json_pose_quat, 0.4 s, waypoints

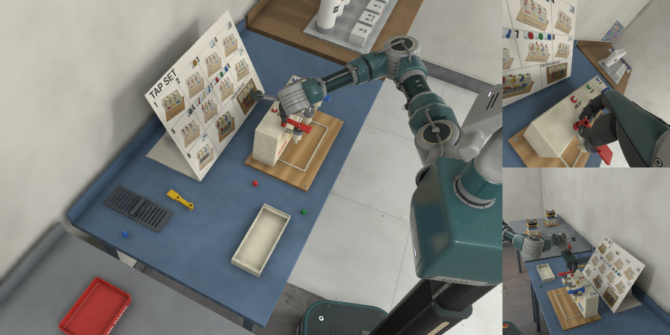R 403 -479 1007, -1 -4 -100, -3 -100 4, 8, tips 14 36 124, 23 57 125, 5 60 125, -10 43 56, -22 41 51. Base. Camera 468 510 2042, 1 -60 -80, -99 -11 7
{"arm": {"position": [0.403, -0.479, 1.007], "rotation": [0.019, 1.000, -0.017, -0.005], "gripper": 0.008, "thumb": [0.014, 0.036, 0.124], "index": [0.023, 0.057, 0.125], "middle": [0.005, 0.060, 0.125], "ring": [-0.010, 0.043, 0.056], "little": [-0.022, 0.041, 0.051]}, "base": [0.000, 0.000, 0.000]}

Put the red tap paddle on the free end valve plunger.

{"arm": {"position": [0.403, -0.480, 1.005], "rotation": [0.018, 1.000, -0.016, -0.006], "gripper": 0.000, "thumb": [0.016, 0.051, 0.118], "index": [0.022, 0.049, 0.122], "middle": [0.005, 0.052, 0.122], "ring": [-0.011, 0.043, 0.056], "little": [-0.022, 0.041, 0.050]}}
